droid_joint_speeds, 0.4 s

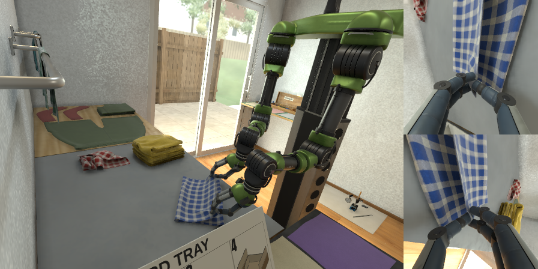R joints -46 11 88 -7 -96 69, 505 57 875, 68 -31 -67, 61 -28 74, 0, tips 0 -5 146, 12 6 148, -12 0 146. L joints 13 5 96 5 -95 -37, 593 267 874, 68 -30 -67, -61 28 -74, 0, tips 0 5 144, 12 0 147, -12 -4 147. Torso joints 678. Base. Camera 908 788 1382, -37 -86 -36, -93 35 12

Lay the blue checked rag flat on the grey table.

[-0.07, -0.04, 0.00, 0.08, 0.02, 0.08, 1.00, 0.000, 0.000, 0.000, 0.000, 0.000, 0.000, 0.000, 0.000, 0.000, 0.05, -0.08, 0.04, -0.05, -0.04, -0.06, 1.00, 0.000, 0.000, 0.000, 0.000, 0.000, 0.000, 0.000, 0.000, 0.000, 0.000, 0.000, 0.000, 0.000]
